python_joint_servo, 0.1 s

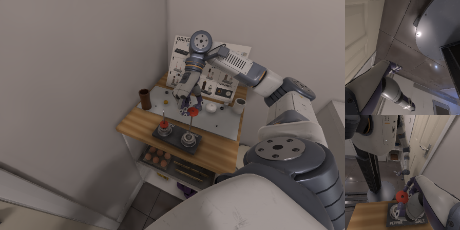R joints 46 70 -32 109 127 -105 -40, 342 -308 1060, -42 -2 -91, -5 100 0, 20, tips 16 23 107, 17 69 108, 7 45 62, -10 43 56, -22 41 51. L joints 20 33 -83 80 58 -92 70, 118 216 583, -98 2 -21, -19 -46 87, 96, tips 15 12 123, 21 -106 124, 4 -106 125, -13 -107 122, -28 -104 102. Torso joints 702. Base. Head -37 47. Camera 114 -48 1413, 55 -41 -73, -60 -80 0
right.servo_j([0.801, 1.229, -0.554, 1.903, 2.222, -1.836, -0.700])
right.gripper.move(0.020)
right.move_thumb(0.016, 0.023, 0.107)
right.move_index(0.017, 0.069, 0.108)
right.move_middle(0.007, 0.045, 0.062)
right.move_ring(-0.010, 0.043, 0.056)
right.move_little(-0.022, 0.041, 0.051)
left.servo_j([0.341, 0.581, -1.442, 1.401, 1.011, -1.604, 1.219])
left.gripper.move(0.096)
left.move_thumb(0.015, 0.012, 0.123)
left.move_index(0.021, -0.106, 0.124)
left.move_middle(0.004, -0.106, 0.125)
left.move_ring(-0.013, -0.107, 0.122)
left.move_little(-0.028, -0.104, 0.102)
torso.move(0.702)
base.move(0.000, 0.000, 0.000)
head.move(-0.645, 0.820)

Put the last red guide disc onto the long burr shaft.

right.servo_j([0.791, 1.231, -0.556, 1.904, 2.215, -1.829, -0.709])
right.gripper.move(0.004)
right.move_thumb(0.017, 0.027, 0.105)
right.move_index(0.018, 0.063, 0.106)
